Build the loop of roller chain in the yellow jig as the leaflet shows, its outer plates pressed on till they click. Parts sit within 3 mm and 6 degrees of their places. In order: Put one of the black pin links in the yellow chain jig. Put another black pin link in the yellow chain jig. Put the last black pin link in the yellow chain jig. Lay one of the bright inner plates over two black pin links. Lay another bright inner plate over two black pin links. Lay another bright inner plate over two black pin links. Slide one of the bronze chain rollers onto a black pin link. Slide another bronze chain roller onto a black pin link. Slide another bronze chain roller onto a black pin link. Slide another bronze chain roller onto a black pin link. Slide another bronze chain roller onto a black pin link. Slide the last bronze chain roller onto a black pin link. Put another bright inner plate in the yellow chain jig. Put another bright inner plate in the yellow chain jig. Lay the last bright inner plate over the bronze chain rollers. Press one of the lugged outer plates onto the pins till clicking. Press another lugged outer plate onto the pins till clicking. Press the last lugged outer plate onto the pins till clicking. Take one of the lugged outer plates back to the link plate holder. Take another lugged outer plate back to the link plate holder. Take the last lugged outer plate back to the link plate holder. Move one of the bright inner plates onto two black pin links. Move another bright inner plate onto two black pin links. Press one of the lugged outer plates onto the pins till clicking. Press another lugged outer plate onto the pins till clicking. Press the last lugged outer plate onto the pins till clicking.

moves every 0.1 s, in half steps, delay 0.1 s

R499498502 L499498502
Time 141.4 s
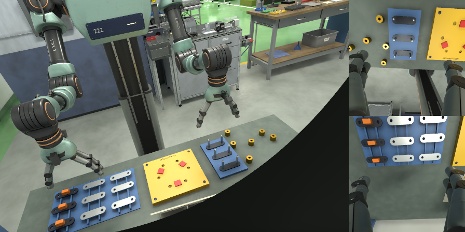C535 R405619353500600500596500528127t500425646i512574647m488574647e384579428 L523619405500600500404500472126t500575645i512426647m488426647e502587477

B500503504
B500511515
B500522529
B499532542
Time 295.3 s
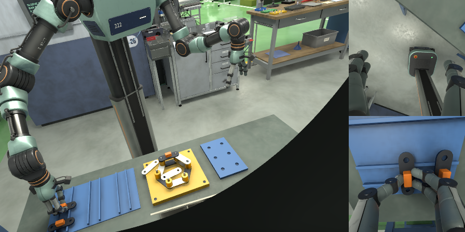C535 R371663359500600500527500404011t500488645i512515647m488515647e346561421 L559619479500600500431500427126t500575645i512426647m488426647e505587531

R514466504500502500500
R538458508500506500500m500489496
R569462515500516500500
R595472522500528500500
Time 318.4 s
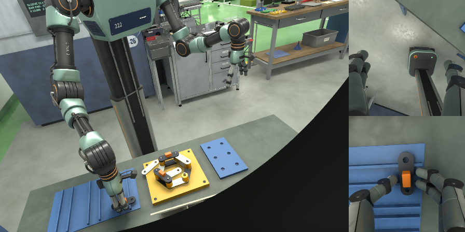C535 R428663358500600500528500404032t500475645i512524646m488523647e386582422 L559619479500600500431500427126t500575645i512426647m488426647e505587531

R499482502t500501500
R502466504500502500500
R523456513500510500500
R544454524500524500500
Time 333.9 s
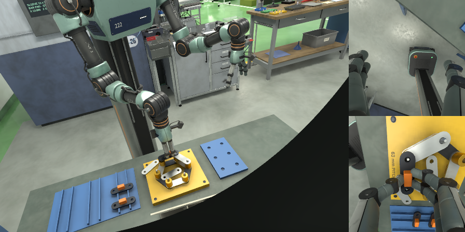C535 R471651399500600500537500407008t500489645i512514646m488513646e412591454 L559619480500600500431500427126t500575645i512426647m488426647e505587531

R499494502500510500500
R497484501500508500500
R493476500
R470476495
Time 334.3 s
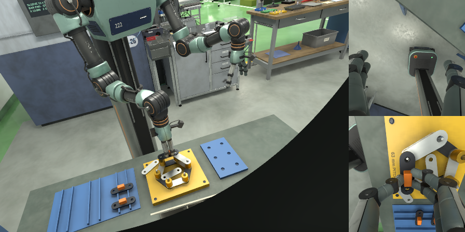C535 R471648399500600500533500405008t500489645i512514646m488513646e412591454 L560619480500600500431500427126t500575645i512426647m488426647e505587531

R442480490
R412490485
R394500483500502500500
R385508479
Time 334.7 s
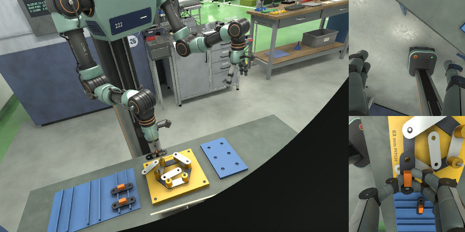C535 R456646397500600500532500405008t500489645i512514646m488513646e401592452 L560619480500600500431500427126t500575645i512426647m488426647e505587531

R386514477
R389520479
R394526483500502500500
R411536486
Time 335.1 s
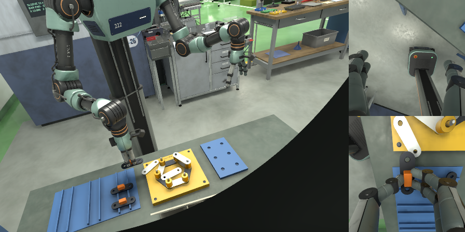C535 R431650392500600500532500405008t500489645i512514646m488513646e374588444 L559619480500600500431500427126t500575645i512426647m488426647e505587531

R430542490
R463542495t500526485i500481492m500480491
R484540499
R497528501
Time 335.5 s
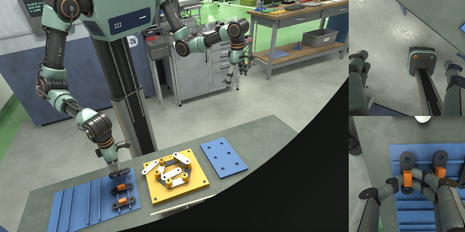C535 R419659390500600500531500405008t500489645i512514646m488513646e361582442 L559619480500600500431500427126t500575645i512426647m488426647e505587531

R501518503
hold
hold
hold
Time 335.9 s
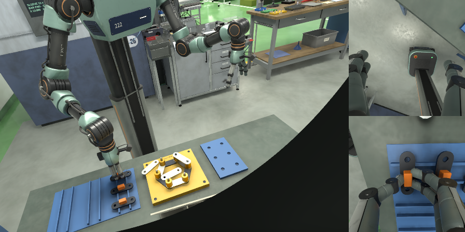C535 R419663389500600500531500405008t500489645i512514646m488513646e363583443 L559619480500600500431500427126t500575645i512426647m488426647e505587531

hold
R499502502t500520489i500485494m500485494 L499498502
Rt500507497i500495498m500495498
Rt500499500i500501500m500501500
Rt500498500i500502500m500502500
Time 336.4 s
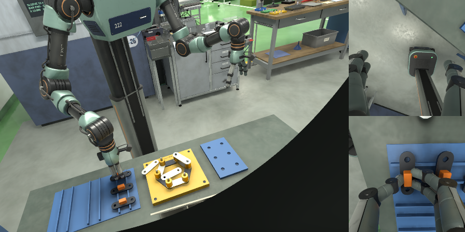C535 R419663390500600499531499405009t500488645i512514646m488513646e363583443 L559619480500600500431500427126t500575645i512426647m488426647e505587531

R499500502t500497499i500504500m500504500
Rt500497499i500505500m500505500
Rt500488500i500513501m500512501
Ri500514501m500514501
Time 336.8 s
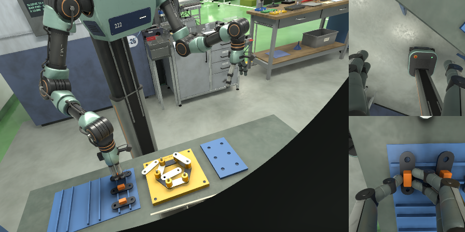C535 R419663390500600500531500405015t500485645i512517645m488515645e363583443 L559619480500600500431500427126t500575645i512426647m488426647e505587531

Rt500492501i500508501m500509501
Ri500501500m500503500
R499494502i500497500m500499500
R499478502
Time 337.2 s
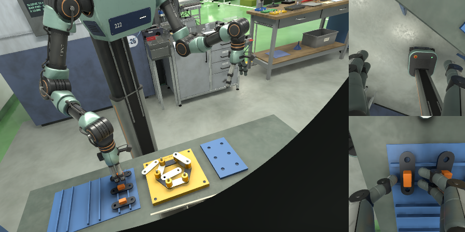C535 R419663389500600500531500405036t500474646i512527646m488527646e363584443 L559619480500600500431500427126t500575645i512426647m488426647e505587531

R503464502500498500500
R522462500500486500500m500499500
R540468498500470500500
R548476496500442500500
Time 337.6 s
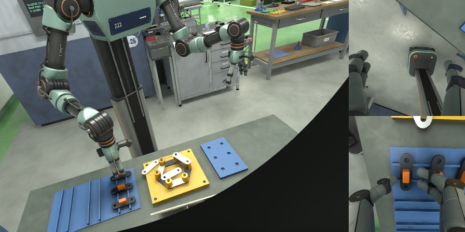C535 R422656389500600500538500408034t500474646i512525646m488525646e362583442 L559619480500600500431500427126t500575645i512426647m488426647e505587531

R547484498500418500500
R547488498502406501500
R547488498502402501500
R546490499500404500500
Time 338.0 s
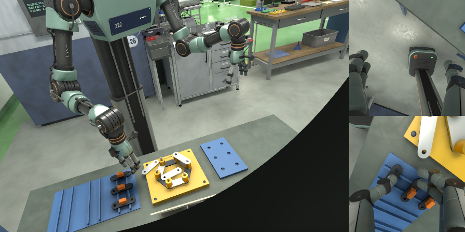C535 R433653388500600501585501447034t500474646i512525646m488525646e373587442 L559619480500600500431500427126t500575645i512426647m488426647e505587531

R547490498501404498500
R547490498501402498500
R547490498500402500500
R547490498500402500500
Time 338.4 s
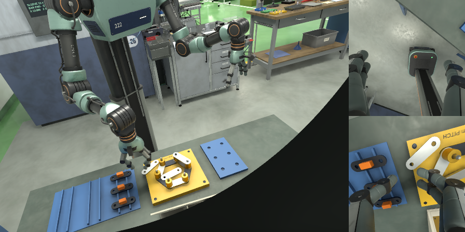C535 R443651387500600501598500518034t500474646i512525646m488525646e384590442 L559619480500600500431500427126t500575645i512426647m488426647e505587531

R547488498501404498500
R547490498501402498500
R545490497500402500500
R545490497500402500500
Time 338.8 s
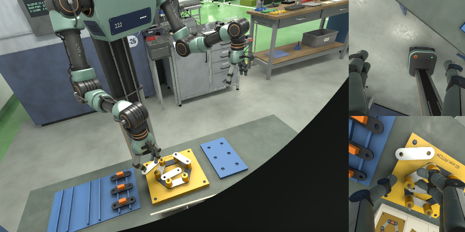C535 R454650386499600502561499579034t500474646i512525646m488525646e396590441 L559619480500600500431500427126t500575645i512426647m488426647e505587531

R547490498501402498500
R547492498501402498500
R545494497501406498500
R547498498501420498500
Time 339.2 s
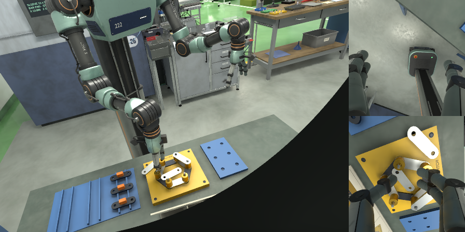C535 R465648385499600502491498600034t500474646i512525646m488525646e407589440 L559619480500600500431500427126t500575645i512426647m488426647e505587531

R544502498499438497500
R533510498498462499500
R519516501500484500500
R506512502
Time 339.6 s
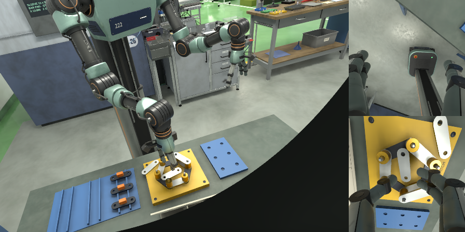C535 R473650385498600502453498588034t500474646i512525646m488525646e416587439 L559619480500600500431500427126t500575645i512426647m488426647e505587531

hold
R499498502498500499500
hold
R499500502
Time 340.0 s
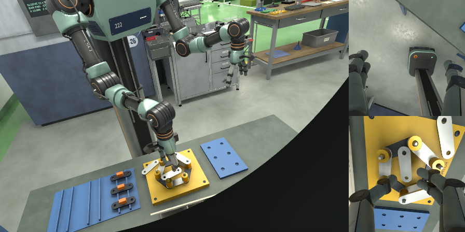C535 R474651385499600501452498588034t500474646i512525646m488525646e417587439 L559619480500600500431500427126t500575645i512426647m488426647e505587531

R498512499500498500500
R498524499501496498500
R499536502
R499542502498498499500
